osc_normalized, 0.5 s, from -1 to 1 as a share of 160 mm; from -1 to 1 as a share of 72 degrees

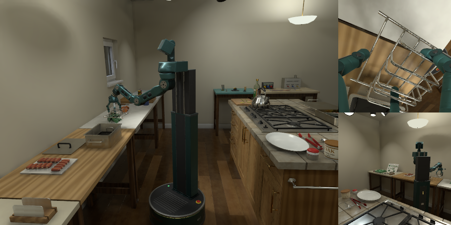R 228 -596 175, 0 0 -100, -54 84 0, 100, tips 0 -59 153, 51 30 153, -50 29 152. Base. Camera 1350 1314 685, -68 -69 -24, -71 70 -3

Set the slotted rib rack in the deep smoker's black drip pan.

[0.591, 0.343, 0.015, -0.002, -0.002, 0.355, -0.16, 0.000, 0.000, 0.000, 0.000, 0.000, 0.000, 0.000, 0.000, 0.000, 0.000, 0.000, 0.000]
